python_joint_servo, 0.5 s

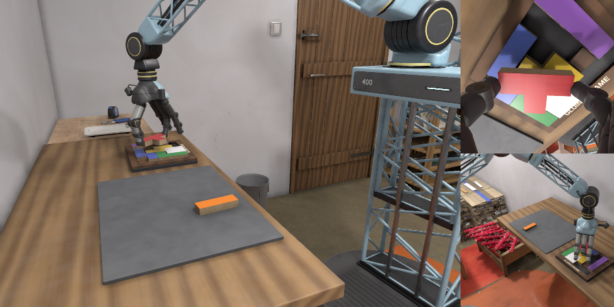R joints 12 61 -38 80 41 54 92, 714 -441 85, -1 0 -100, -88 -47 1, 89, tips 0 -59 176, 30 106 172, 0 54 178, -30 98 175. Torso joints 579. Camera 989 606 357, -45 -84 -31, -88 48 -2
arm.servo_j([0.203, 1.066, -0.660, 1.392, 0.719, 0.939, 1.607])
arm.gripper.move(0.089)
arm.move_thumb(0.000, -0.059, 0.176)
arm.move_index(0.030, 0.106, 0.172)
arm.move_middle(0.000, 0.054, 0.178)
arm.move_ring(-0.030, 0.098, 0.175)
torso.move(0.579)

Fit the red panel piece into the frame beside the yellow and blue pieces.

arm.servo_j([0.250, 1.185, -0.751, 1.243, 0.825, 1.029, 2.132])
arm.gripper.move(0.075)
arm.move_thumb(0.000, -0.047, 0.176)
arm.move_index(0.030, 0.108, 0.171)
arm.move_middle(0.000, 0.036, 0.176)
